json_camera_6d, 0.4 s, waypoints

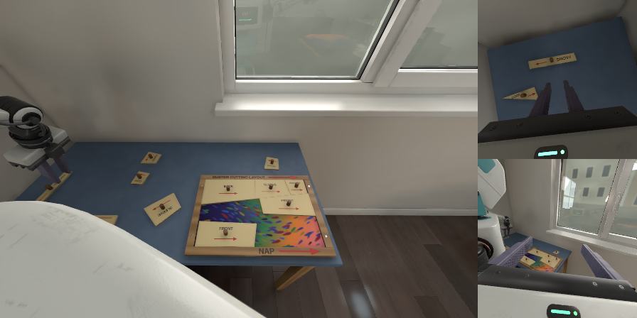R 435 108 -16, -47 -53 70, 88 -27 38, 128. L -610 54 569, -36 63 69, 9 -72 69, 32. Base. Head 26 46. Camera 533, 0 -70 -72
{"right": {"position": [0.435, 0.108, -0.016], "rotation": [0.009, -0.799, -0.601, 0.885, -0.274, 0.377], "gripper": 0.128}, "left": {"position": [-0.610, 0.054, 0.569], "rotation": [-0.930, -0.310, -0.197, 0.091, -0.715, 0.693], "gripper": 0.032}, "base": [0.000, 0.000, 0.000], "head": [0.455, 0.802]}

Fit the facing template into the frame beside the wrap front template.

{"right": {"position": [0.435, 0.108, -0.016], "rotation": [0.009, -0.799, -0.601, 0.885, -0.274, 0.377], "gripper": 0.128}, "left": {"position": [-0.698, 0.069, 0.583], "rotation": [-0.874, -0.023, -0.485, -0.346, -0.672, 0.655], "gripper": 0.032}, "base": [0.000, 0.000, 0.000], "head": [0.453, 0.799]}
